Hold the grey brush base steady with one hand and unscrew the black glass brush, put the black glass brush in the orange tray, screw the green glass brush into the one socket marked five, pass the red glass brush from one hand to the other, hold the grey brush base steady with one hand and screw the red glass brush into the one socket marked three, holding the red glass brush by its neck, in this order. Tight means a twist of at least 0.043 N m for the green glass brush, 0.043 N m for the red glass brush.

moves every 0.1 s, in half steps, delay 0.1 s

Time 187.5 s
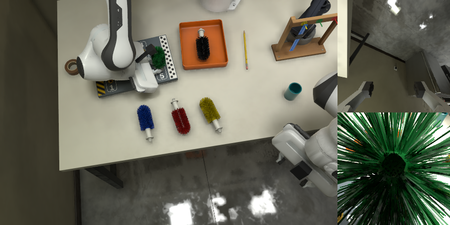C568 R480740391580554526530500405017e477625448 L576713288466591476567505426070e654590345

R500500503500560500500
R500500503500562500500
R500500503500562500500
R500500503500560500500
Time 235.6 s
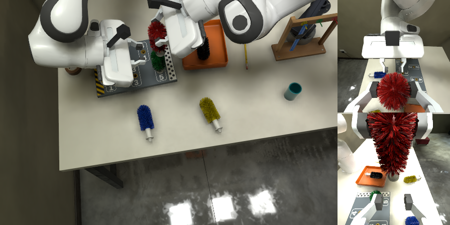C568 R476683369589541518519502402036e482617451 L484663371419557486482498598049e628602372

R537498510499500508500
R532498507
R528498505
R525500505
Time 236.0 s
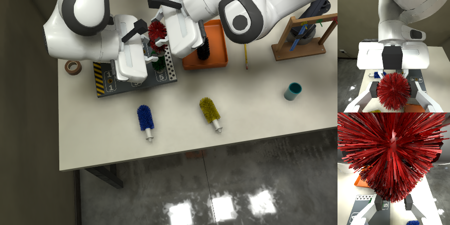C568 R484683371587546518519502402036e490608454 L485663371419557486482498598049e628602372

R515500503
hold
hold
R500500500500500500476
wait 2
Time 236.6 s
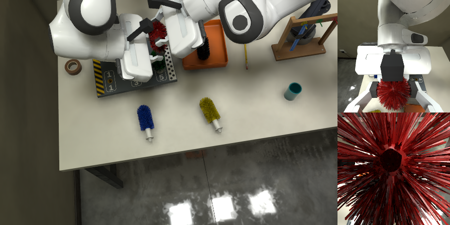C568 R487683371587546518519502402036e492606454 L485663371419557486482498598049e628602372

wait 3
R500500500500500500493
hold
hold
L500500500500500500519
hold
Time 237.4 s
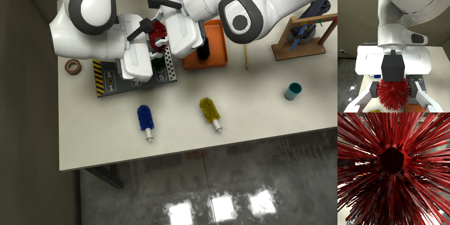C568 R487683371587546518519502402017e492606455 L485663371419557486482498598049e628602372

hold
hold
hold
hold
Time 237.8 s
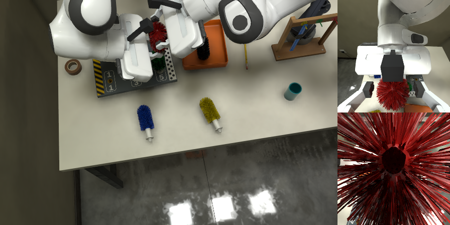C568 R487683371587546518519502402017e492606455 L485663371419557486482498598068e628602372

L508494501
L525482505
L542474512500500500460
L552480519500500497460e551472499
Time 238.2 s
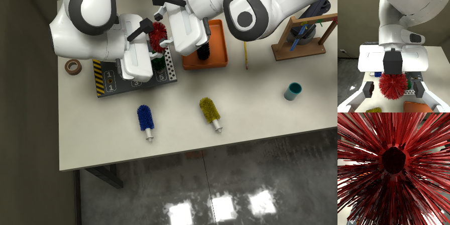C568 R487683371587546518519502402017e492606454 L488660371419557486482498598068e630600372

R494506502500490500500 L544510528499502493460
R484518508500476500500 L522554542500504487463
R475530513500464500500 L504586549501504486500
R467536517499456498500 L500594552501504486500
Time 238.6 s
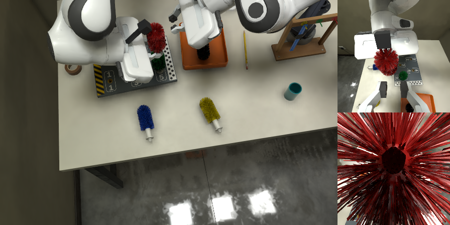C568 R484685373584546528530502405017e489609453 L495666379422562488484499599016e636597373

R467538517500450500500 L498592551501504486500
R466540518500448500500e472556458 L498592551501504486500
R466540515500448500500 L498592551501504486500
R464540517500450500500 L498592551501506486500
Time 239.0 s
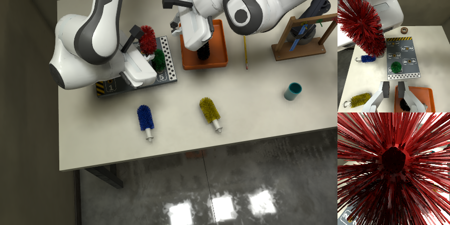C568 R477694376569546555562500422017e483620444 L495687390429570491487500599014e628603378

R464540517501448502500 L499590548501506486500
R463540518501448502500 L499590545501504489500
R464538517501448502500 L494586539501504492500e464546525
R463538515498448501500 L489584530501504492500e461548522
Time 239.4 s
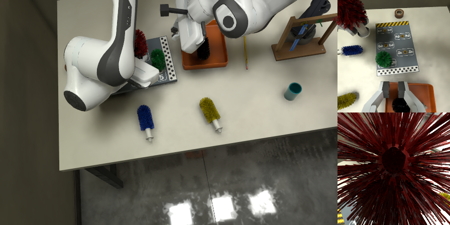C568 R469703380544546577587500450017e482628436 L495707400436576493490500599014e619611382

R463538512498448501500 L484578516
R462540514498450501500 L482574507502502499500
R466536513498452501500 L478570502
R471530512498458501500e501494504 L477566501
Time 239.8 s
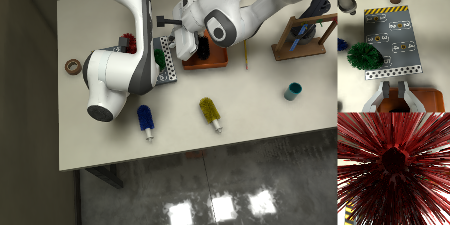C568 R461711384513546588599499486017e483630433 L491724404439579495492500600014e611623386

R480520507498470501500 L480560498
L482550497
L487534497
L494514500
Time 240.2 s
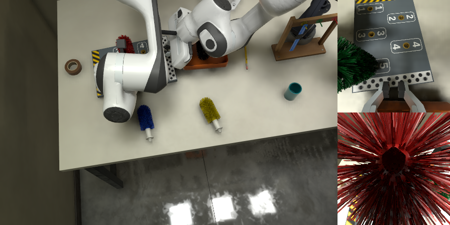C568 R458715385498547588600499503017e483629433 L487736404439579495492500600014e605634387

hold
hold
hold
R500520500 L499512498
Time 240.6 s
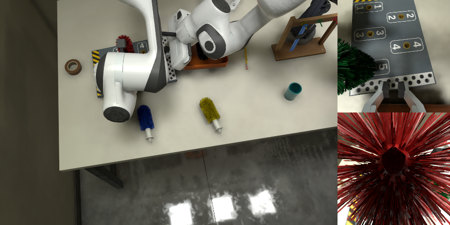C568 R458715385498547588600499503017e483629433 L487737404438579495492500600014e604636387

R500542500 L500524500
R501560502 L502530499499500498500
R500566500 L500526500
R498568501 L500520500
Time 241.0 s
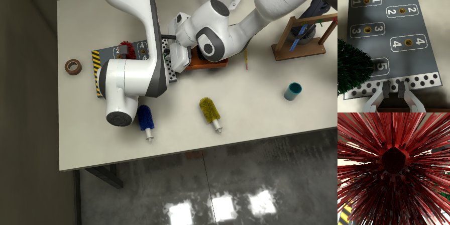C568 R458724385498547588600499503017e482633432 L487742403439579495492500600014e603638388

R500564500e487538490 L501514502
R502550499498500501500
R498536501 L500502500
R500522500
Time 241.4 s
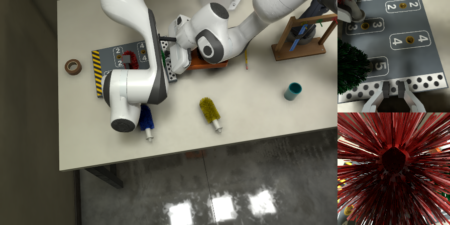C568 R458737385498547588600500502017e480641429 L487744404439579495492500600014e602641389

R501514502
hold
hold
R500500500
hold
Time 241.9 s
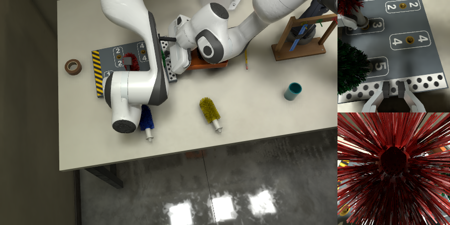C568 R458739385498547588600500503017e479643428 L487744403439579495492500600014e602641389

hold
L500504500
L500508500
L502510499
L502512499
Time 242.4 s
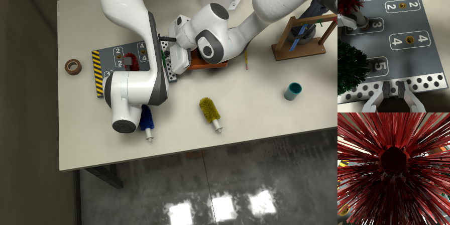C568 R458739385498547588600500503017e479643428 L487745404439579495492500600014e602641389

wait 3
R500502500
R500504500
R500504500
R500504500
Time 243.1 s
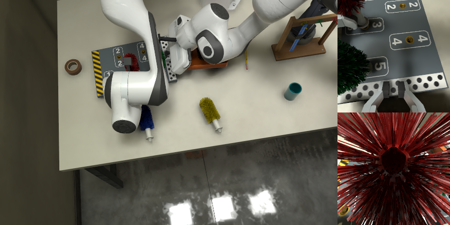C568 R458740385498547588600500502017e479643428 L487745404438579495492500600014e602641389

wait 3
R500504500500514500500
R499502498500532500500
R499502498500544500500
R499502498500550500500
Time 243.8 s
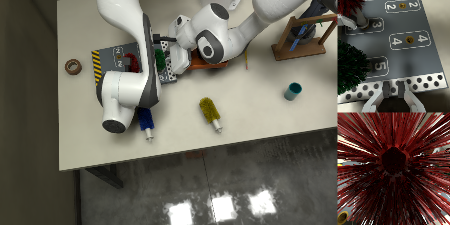C568 R458740385512547587599500486017e478645428 L487745404438579495492500600014e602641389

R499502498500552500500
R499502498500552500500
R499502498500552500500e473520530
R499502498500552500500
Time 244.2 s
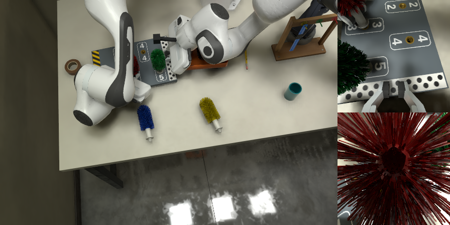C568 R458740385545547576586500449017e474650431 L487745404438579495492500600014e602641389

R499502498500554500500
R499502498500554500500
R499502498500554500500
R499502498500552500500
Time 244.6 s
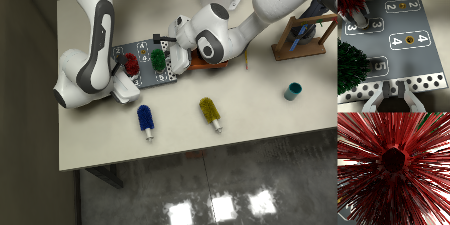C568 R458740385571547552559500419017e469650440 L487745404438579495492500600014e602641389

R499502498500552500500e479480562
R499502498500554500500
R499504498500554500500
R499504498500554500500
